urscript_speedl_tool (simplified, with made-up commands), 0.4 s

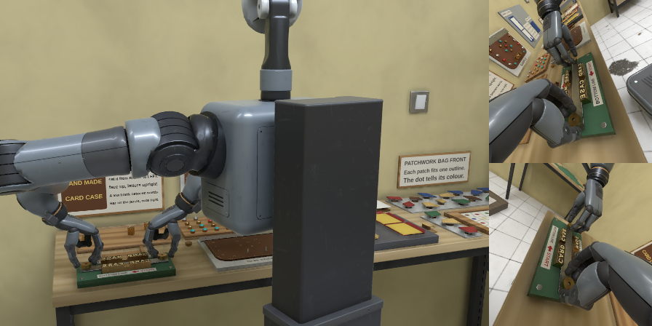R -221 530 1335, -3 100 1, -100 -3 -1, 27, tips 17 25 124, 25 68 124, 6 69 125, -13 40 67. L -416 529 1274, 1 100 1, -77 1 -64, 27, tips 17 -25 124, 26 -69 125, 6 -69 125, -13 -40 66. Base. Camera 578, 0 21 98, 100 0 0

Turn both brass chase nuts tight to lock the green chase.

right: speedl(in_tool([-0.004, -0.001, 0.006, -0.01, 0.03, -1.32]), a=5)
right: rq_move(183)
right: set_thumb([0.000, 0.000, 0.000])
right: set_index([0.000, 0.000, 0.000])
right: set_middle([0.000, 0.000, 0.000])
right: set_ring([0.000, 0.000, 0.000])
left: speedl(in_tool([-0.001, 0.001, 0.007, 0.01, -0.03, -1.34]), a=5)
left: rq_move(182)
left: set_thumb([0.000, 0.000, 0.000])
left: set_index([0.000, 0.000, 0.000])
left: set_middle([0.000, 0.000, 0.000])
left: set_ring([0.000, 0.000, 0.000])
set_base([0.000, 0.000, 0.000])
